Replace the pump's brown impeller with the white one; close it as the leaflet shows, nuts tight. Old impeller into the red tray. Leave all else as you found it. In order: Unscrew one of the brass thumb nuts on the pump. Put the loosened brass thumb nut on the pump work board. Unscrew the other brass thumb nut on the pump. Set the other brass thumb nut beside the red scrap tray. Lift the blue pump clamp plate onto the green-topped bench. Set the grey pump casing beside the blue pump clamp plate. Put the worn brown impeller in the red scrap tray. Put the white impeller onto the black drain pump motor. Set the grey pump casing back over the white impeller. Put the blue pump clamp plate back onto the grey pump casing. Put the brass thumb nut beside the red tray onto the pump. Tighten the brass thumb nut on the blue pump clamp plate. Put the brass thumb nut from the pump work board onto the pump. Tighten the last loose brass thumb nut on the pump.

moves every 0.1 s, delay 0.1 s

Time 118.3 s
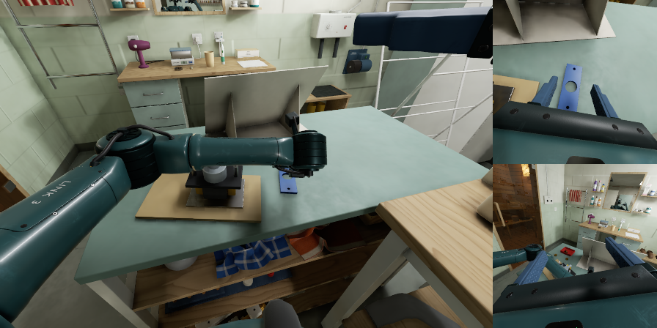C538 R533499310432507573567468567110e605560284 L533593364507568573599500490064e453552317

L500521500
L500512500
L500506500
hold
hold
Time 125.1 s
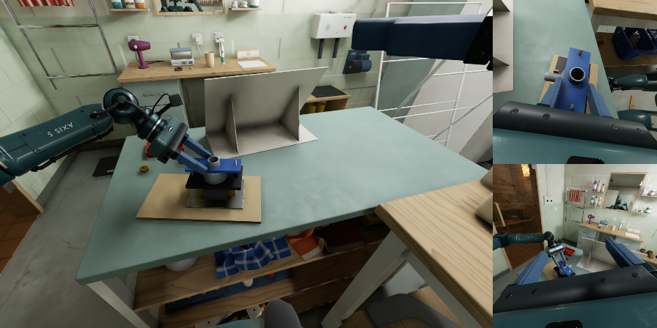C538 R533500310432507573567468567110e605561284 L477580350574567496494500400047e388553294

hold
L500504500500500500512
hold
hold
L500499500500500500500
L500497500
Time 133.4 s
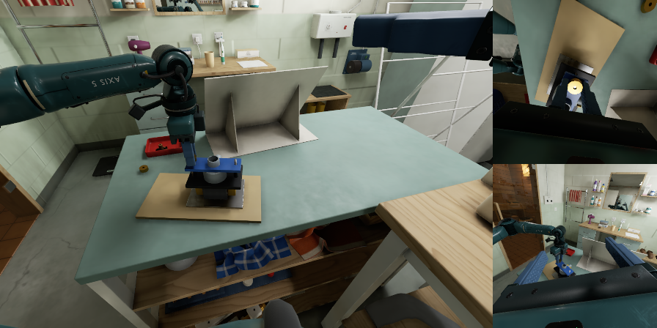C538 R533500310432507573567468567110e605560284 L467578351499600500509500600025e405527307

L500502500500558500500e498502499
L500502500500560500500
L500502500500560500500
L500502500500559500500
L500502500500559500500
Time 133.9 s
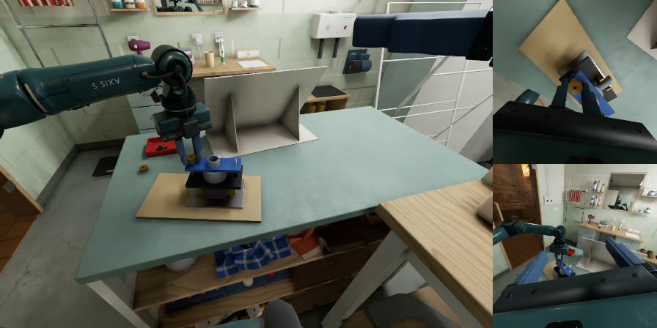C538 R533500310432507573567468567110e605560284 L467578351499600500593501537025e405529307

L500502500500559500500e501502501
L500502501500559500500
L500502501500560500500
L500502501500559500500
L501502500500559500500
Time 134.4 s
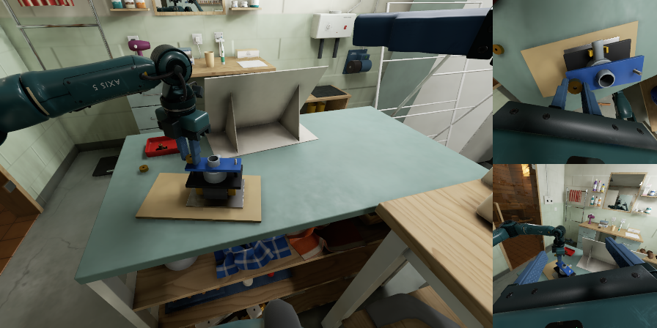C538 R533499310432507573567468567110e605560284 L467578351499600500574501433025e405530308

L501502500500560500500e500500500
L501502500500559500500
L501502500500559500500
L501502500500560500500
L501502500500560500500
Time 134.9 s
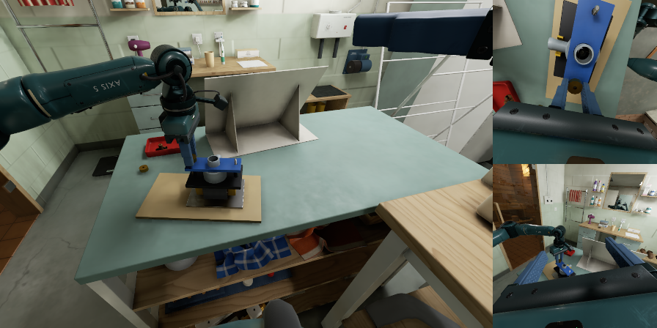C538 R533499310432507573567468567110e605560284 L467578351499600500472500404025e405532308

L501502500500559500500
L501502500500559500500e500501500
L501502500500559500500
L500502500500559500500
L500502500500560500500
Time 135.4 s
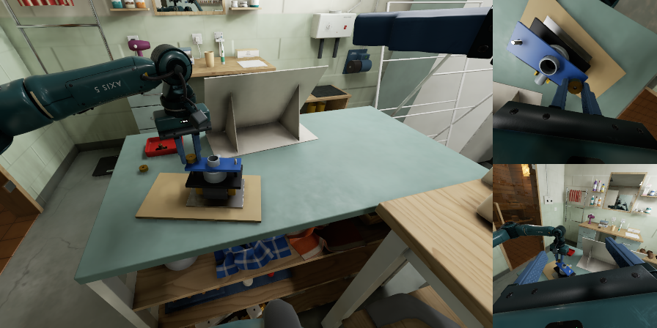C538 R533499310432507573567468567110e605560284 L467578351499600500402499483025e405533308

L500502500500560500500
L500502500500559500500e500499500
L500502500500555500500
L500502500500535500500
L500502500500513500500
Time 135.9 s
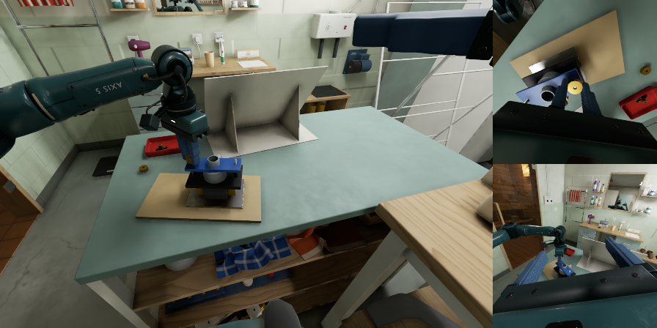C538 R533500310432507573567468567110e605560284 L467578351499600500429499571025e405533308

hold
hold
L500502500500493500510
L500502500500484500509
L500501500500468500500
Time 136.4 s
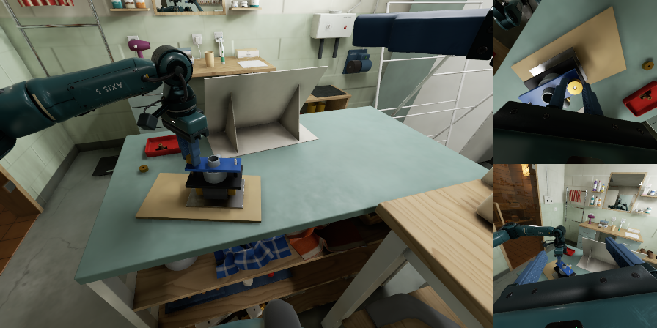C538 R533500310432507573567468567110e605560284 L467579351499600500423499563034e405533308

L500500500500454500500
L500500500500448500500
L500500500500445500500
L500500500500445500500
L500499500500446500500e498495498
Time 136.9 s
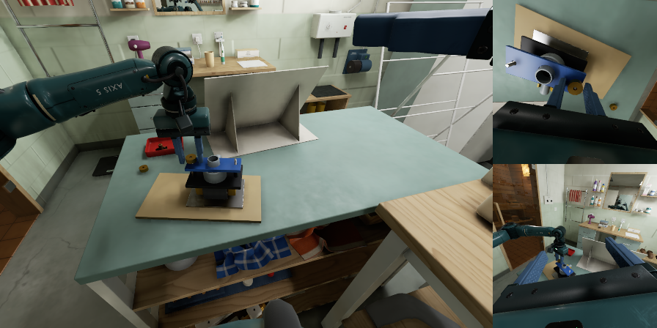C538 R533499310432507573567468567110e605560284 L467579351499600500404499472034e405533308

L500499500500447500500
L500499500500446500500
L500500500500446500500
L500500500501445500500
L500500500501446500500
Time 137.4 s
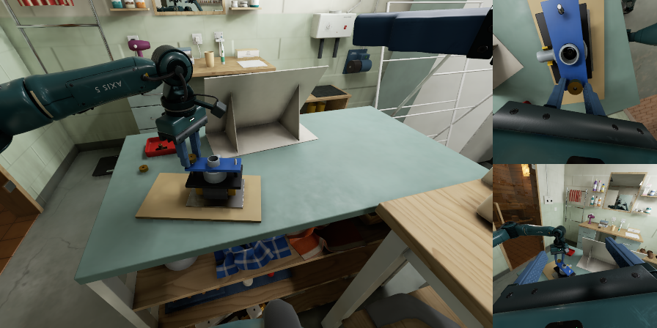C538 R533499310432507573567468567110e605560284 L467578351499600500474500403034e405532308

L500500500500445500500
L500500500500446499500e499496499
L500500500500446499500
L500499500500446500500
L500500500500446500500
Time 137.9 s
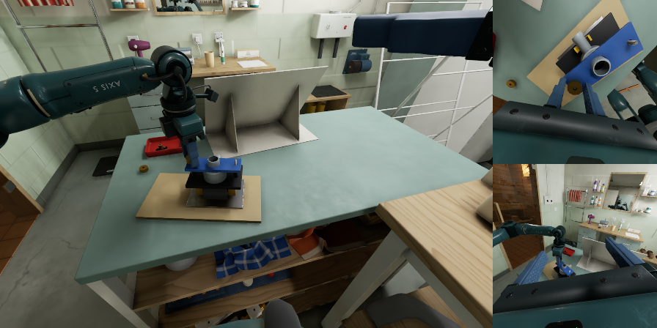C538 R533500310432507573567468567110e605560284 L467578351499600500571501429034e405531308

L500500500500447500500
L500500499500446500500e500495499
L500500500500446500500
L500500500500446500500
L500500500500446500500
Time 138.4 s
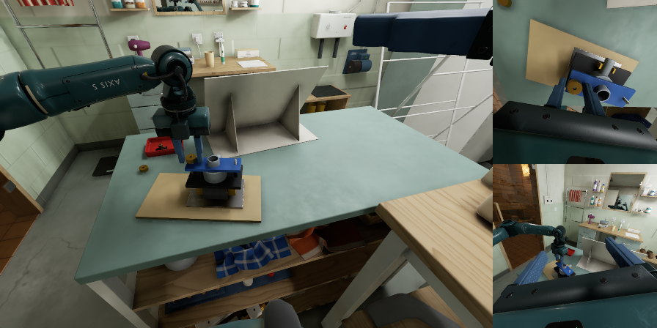C538 R533499310432507573567468567110e605560284 L467578351499600500597501524034e405529307

L500500500500445500500
L501500500500446499500
L500500500500450499500e500494499
L499500500500468500500
L500499500
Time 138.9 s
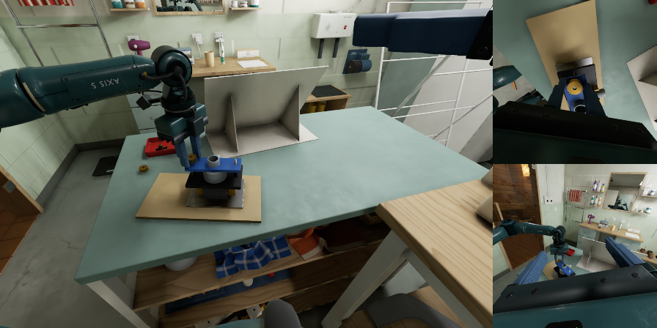C538 R533500310432507573567468567110e605560284 L467578351499600501542500591034e405527307

hold
hold
L500500500500507500466
L500500500500516500500
L500500500500532500500
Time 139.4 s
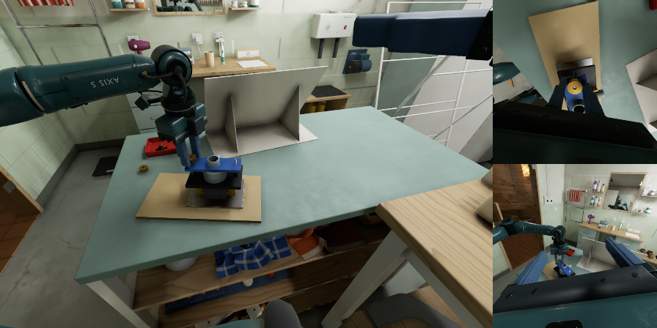C538 R533500310432507573567468567110e605560284 L467578351499600500552500586027e405527307

L500500500500546500500
L500500500500553500500
L500500500500555500500
L500500500500555501500
L500500500500554501500
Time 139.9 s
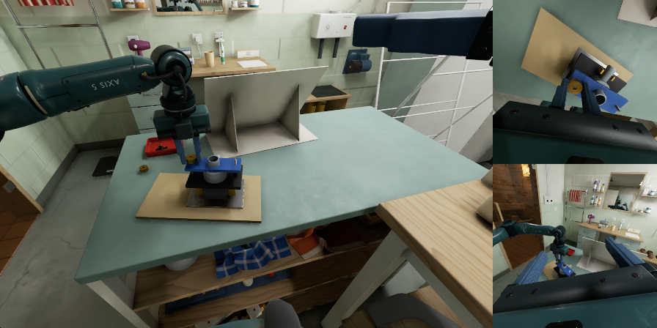C538 R533500310432507573567468567110e605560284 L467578351499600500600501506026e405530307

L500500501500554500500e500500500
L500500501500554500500
L500500500500554500500
L500500500500555500500
L501500500501554500500
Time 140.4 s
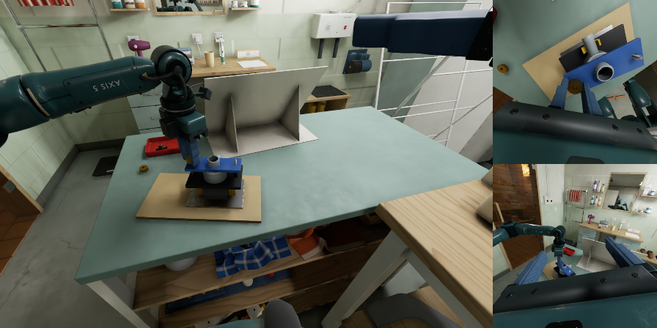C538 R533500310432507573567468567110e605560284 L467578351499600500556500417026e405531307

L501500500501554500500
L501500500500554500500e502499501
L501500500500555500500
L501500500501555500500
L500500500501554500500
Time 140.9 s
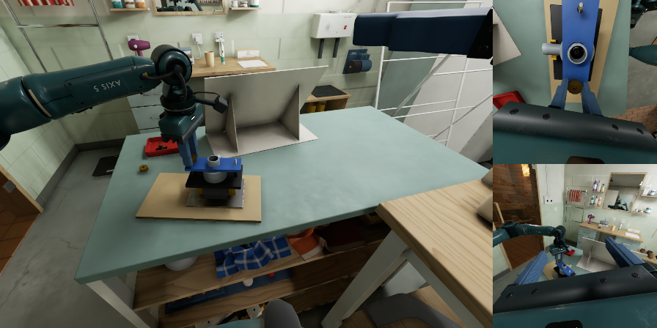C538 R533499310432507573567468567110e605560284 L467578351499600500458499409026e405532308

L500500500500554500500
L500500500500555500500
L500500500500555500500e500500500
L500500500500554500500
L500500500500554500500
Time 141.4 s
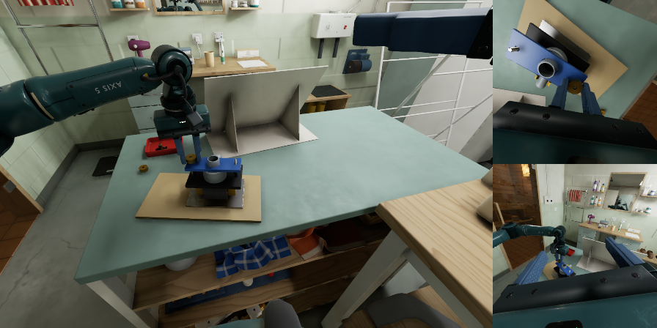C538 R533499310432507573567468567110e605560284 L467578351499600500400499490026e405533308

L500500500500554500500
L500500500500554500500
L500500500500550500500
L500500500500531500500
L500500500500511500500
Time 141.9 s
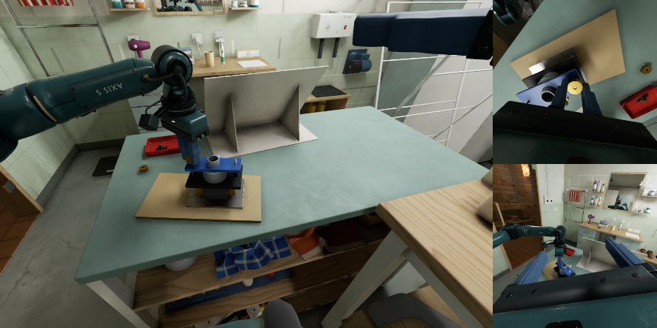C538 R533499310432507573567468567110e605560284 L467578351499600500429499571026e405534308

hold
hold
L500500500500493500510e499496499
L500500500500484500508
L500500500500468500500
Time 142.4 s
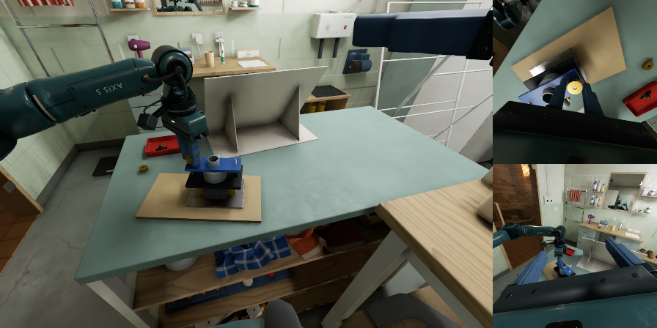C538 R533500310432507573567468567110e605560284 L467578351499600500423499564034e405533308

L500500500500453500500
L500500500500447500500
L500500500500446500500
L500500500500447500500
L500500500500446500500e499497499
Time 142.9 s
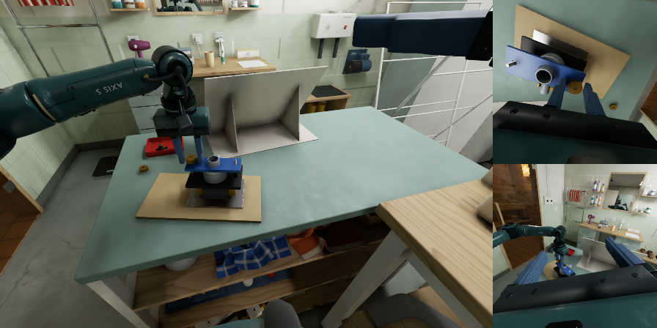C538 R533500310432507573567468567110e605560284 L467578351499600500404499473034e405533308

L500500500501446500500
L500500500501445500500
L500500500500446499500
L500500500500446499500e499497499
L500500500500446500500
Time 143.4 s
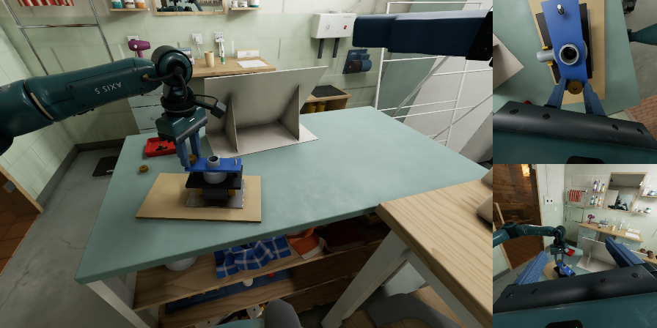C538 R533500310432507573567468567110e605560284 L467578351499600500474500403034e405532308

L500500500500445500500
L500500500500445500500
L500500500500446500500e500495499
L500500500500446500500
L500500500500446500500
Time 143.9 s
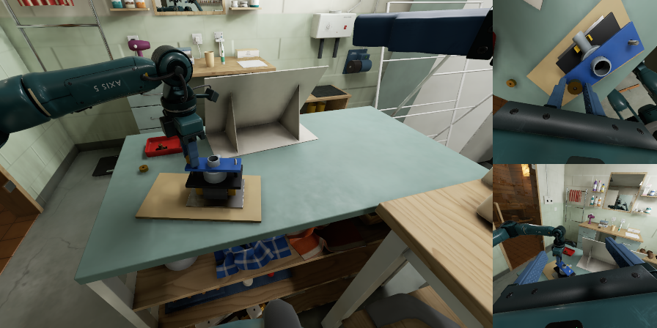C538 R533499310432507573567468567110e605560284 L467578351499600500571501429034e405530307

L500500500500446500500
L500500500500447500500
L500500500500446500500
L500500500500446500500
L500500500500446500500e500494499
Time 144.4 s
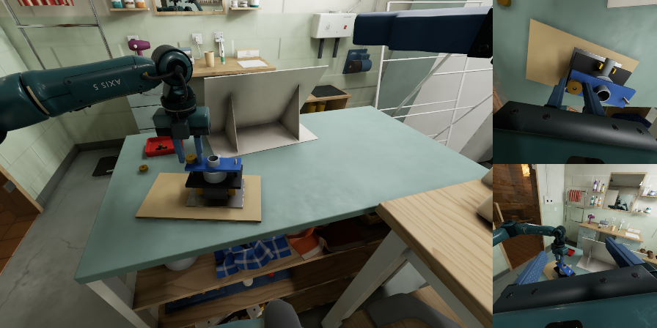C538 R533499310432507573567468567110e605560284 L467578351499600500597501524034e405529307

L500500500500446500500
L501500500500446500500
L501500500500450500500
L500499500500469500500
hold
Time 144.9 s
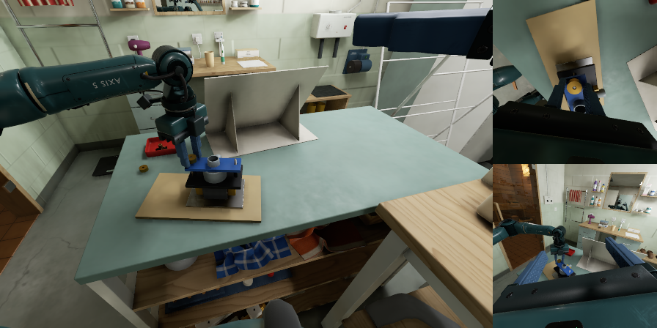C538 R533499310432507573567468567110e605560284 L467578351499600500543500590034e405528307

hold
hold
L500501500500507500466
L500501500500516500500
L500500500500532500500
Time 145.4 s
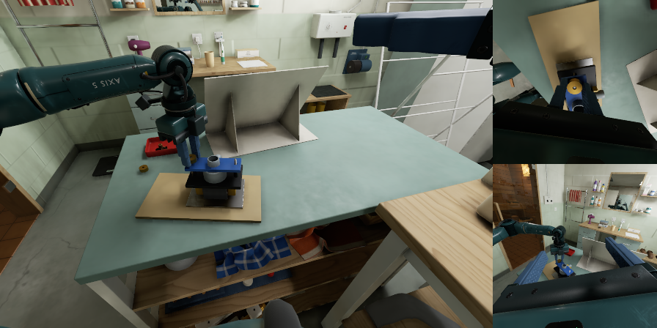C538 R533499310432507573567468567110e605560284 L467578351499600500552501586026e405528307

L500500500500547500500
L500500500500552500500
L500500500500554500500e500500500
L500500501500554500500
L500500501500555500500
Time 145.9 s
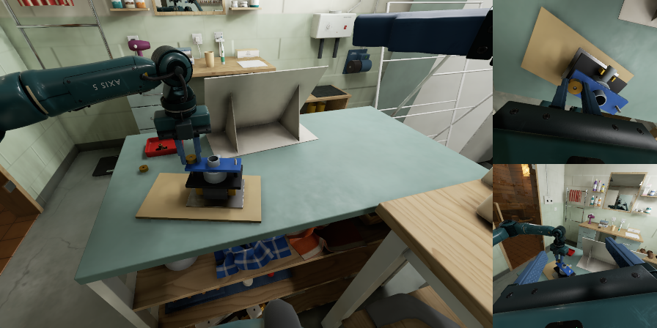C538 R533500310432507573567468567110e605560284 L467578351499600500600501506025e405529307

L500500501500554500500
L500500501500554500500
L500500501500554500500
L501500501500555500500e500500500
L501500500500555500500
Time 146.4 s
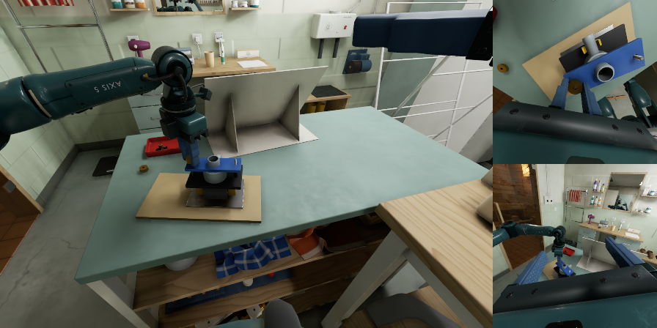C538 R533500310432507573567468567110e605560284 L467579351499600500556500417025e405531308

L501500500500554500500
L501500500500554500500
L501500500500554500500
L501500500500555500500
L501500500500554500500e499499499
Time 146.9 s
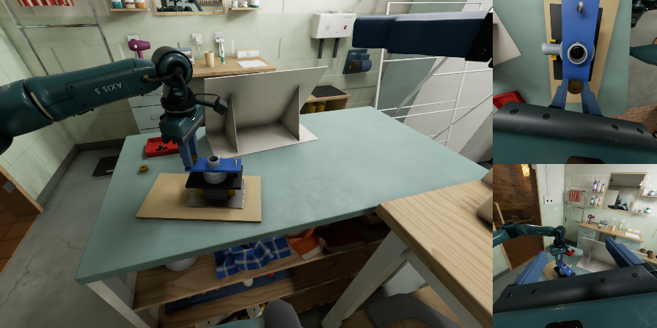C538 R533500310432507573567468567110e605561284 L467579351499600500457499410025e405533308

L501500500500554500500
L501500500500555500500
L500500500500554500500
L500500500500554500500
L500500500500555500500
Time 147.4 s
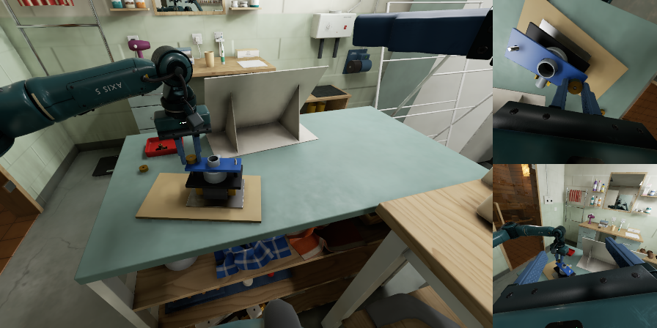C538 R533499310432507573567468567110e605560284 L467579351499600500401499490025e405533308

L500500500500555500500
L500500500500554500500e500499500
L500500500500550500500
L500500500500531500500
L500500500500511500500
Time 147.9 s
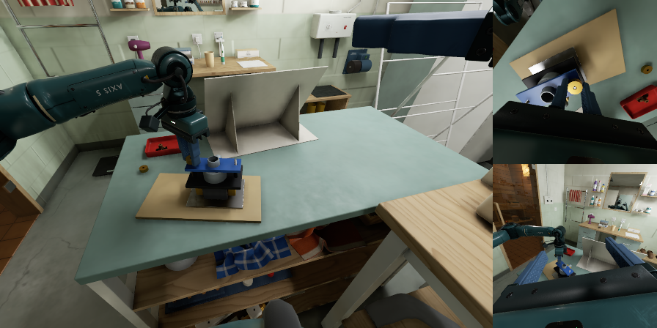C538 R533500310432507573567468567110e605560284 L467579351499600500430499571025e405534308

hold
hold
L500500500500493500510
L500500500500484500509
L500500500500468500500
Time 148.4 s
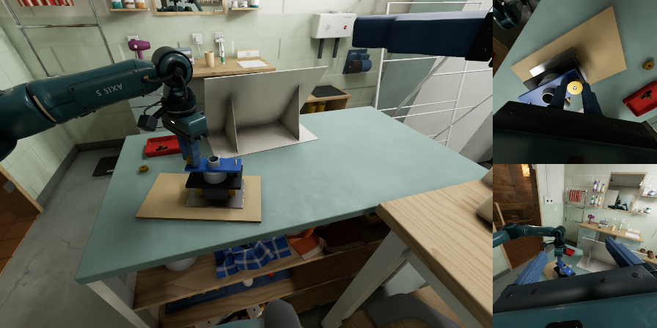C538 R533500310432507573567468567110e605560284 L467579351499600500423499564034e405534308

L500500500500453500500
L500500500500447500500
L500500500500446500500
L500500500500446500500e498495498
L500500500500446500500
